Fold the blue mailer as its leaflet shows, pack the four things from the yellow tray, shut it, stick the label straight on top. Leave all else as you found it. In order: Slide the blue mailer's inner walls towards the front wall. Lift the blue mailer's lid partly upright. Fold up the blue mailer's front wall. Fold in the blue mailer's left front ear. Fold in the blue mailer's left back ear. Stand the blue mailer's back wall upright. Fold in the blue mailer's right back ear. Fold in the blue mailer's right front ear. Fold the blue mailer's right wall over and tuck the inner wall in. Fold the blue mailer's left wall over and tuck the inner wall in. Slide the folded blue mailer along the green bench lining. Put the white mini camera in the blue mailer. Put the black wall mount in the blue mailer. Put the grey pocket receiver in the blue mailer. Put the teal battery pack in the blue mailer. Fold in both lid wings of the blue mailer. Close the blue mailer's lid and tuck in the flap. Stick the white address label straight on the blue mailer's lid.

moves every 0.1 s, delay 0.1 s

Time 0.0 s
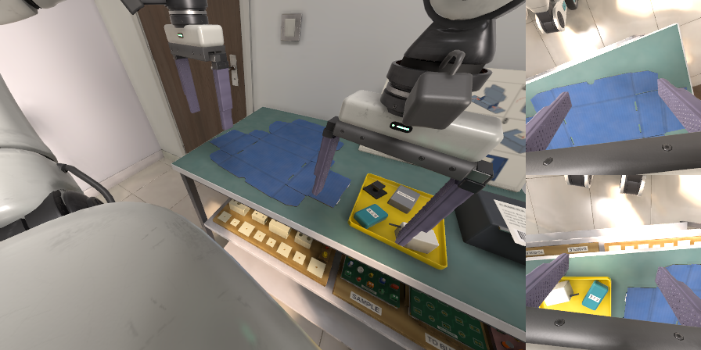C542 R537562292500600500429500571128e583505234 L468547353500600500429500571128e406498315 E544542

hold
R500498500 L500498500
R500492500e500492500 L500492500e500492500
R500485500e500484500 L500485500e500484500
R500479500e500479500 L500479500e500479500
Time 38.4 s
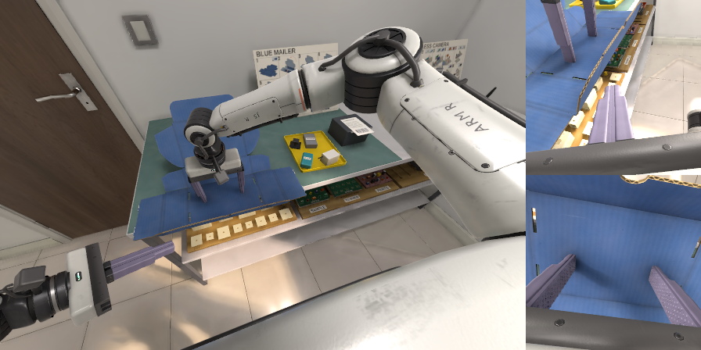C549 R468618331497599510404500472109e539524316 L439612291571544555561500421000e364545195 E483549

L488487529500505500500
L497487532500507500500
L509487531500508500500e499513532
L520490527500508500500e500511534
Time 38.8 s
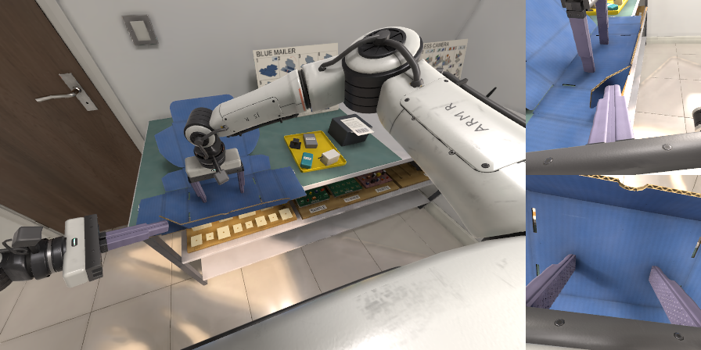C549 R468618331497600510404500472109e539523316 L439606304577544547552500415000e364550206 E483549

L528494519500508500500
L533499510500509500500
L534504500500509500500
L525507499500508500500
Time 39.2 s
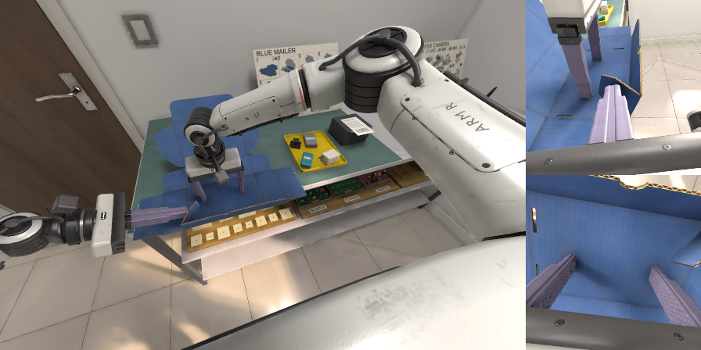C549 R468618331497600509404500472109e539523316 L452605308582544536540500408000e366555219 E483549

L499504514500503500500
L474501529500499500500
L462501533500497500500
L458502528500496500500
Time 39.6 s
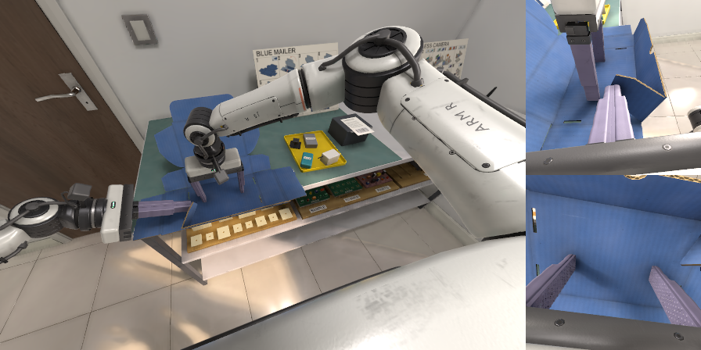C549 R468618331497600510404500472109e539523316 L445606318583544535539500408000e368558225 E483549

L455503517500496500500
L452505509500497500500
L451506507500497500500e500499499
L454507512500497500500e502500507
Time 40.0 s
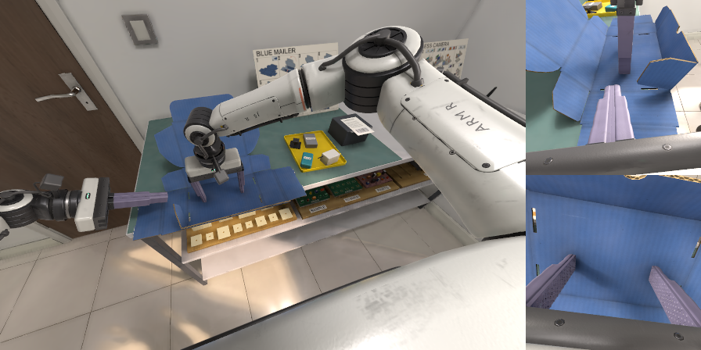C549 R468618331497600510404500472109e539523316 L425608324581544539543500410000e368558225 E483549

L465509526500496500500e507506521
L478511539500496500500e513509535
L491511545499497500500
L505511542499497501500
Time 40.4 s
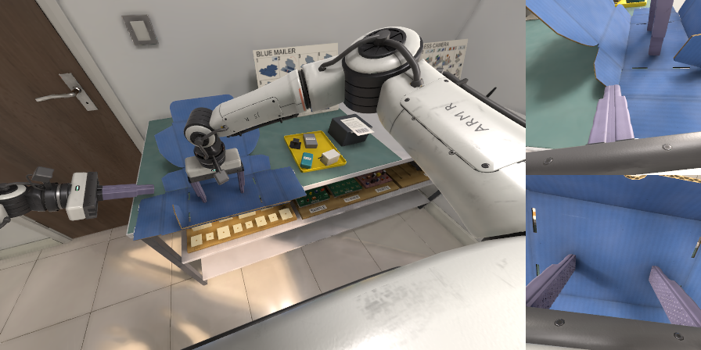C549 R468618331497600510404500472109e539523316 L414612338580543543547500412000e374562239 E483549

L526509531500498501500
L534505517
L519498497
L503492481500501500500
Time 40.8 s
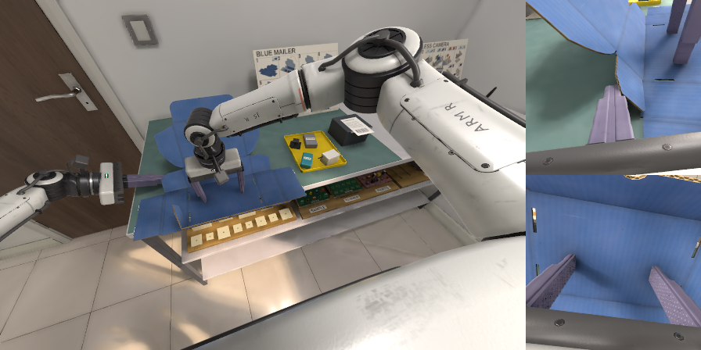C549 R468618331497600509404500472109e539524316 L424614346579543544548500413000e378564245 E483549

L501488475500502500500
L508485478500503500500
L516486483500503500500
L522488488500504500500
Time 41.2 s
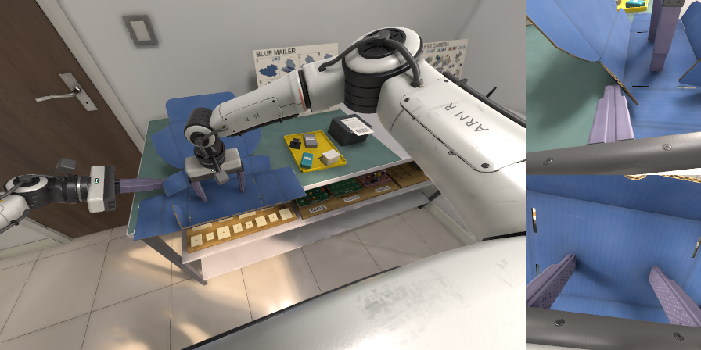C549 R468618331497600510404500472109e539524316 L427607335580544541546501411000e372560235 E483549

L526490494499504499500
L527493502499504499500
L528498509500504500500
L526503515500504500500
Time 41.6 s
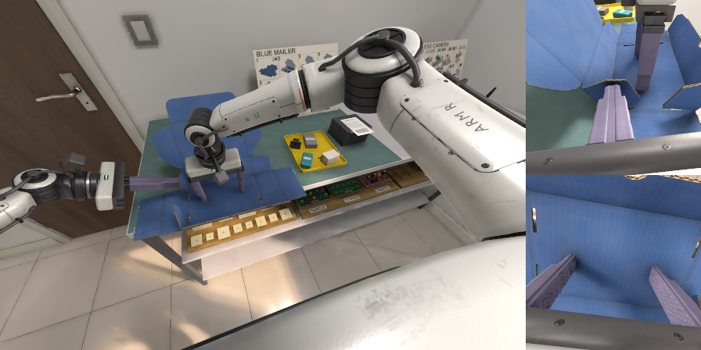C549 R468618331497600510404500472109e539524316 L439604335582544536540500409000e373560238 E483549

L521508519500504500500
L516509519500503499500e514504525
L509506512e508501515
L502503505500500500500e503501504
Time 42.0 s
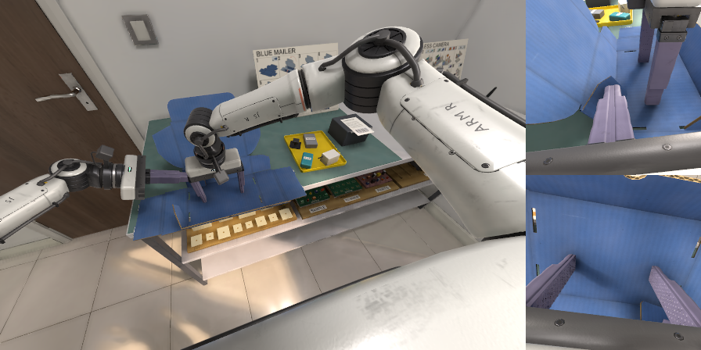C549 R468618331497600509404500472109e539523316 L446606341584543533536500407000e378561247 E483549

hold
hold
hold
hold
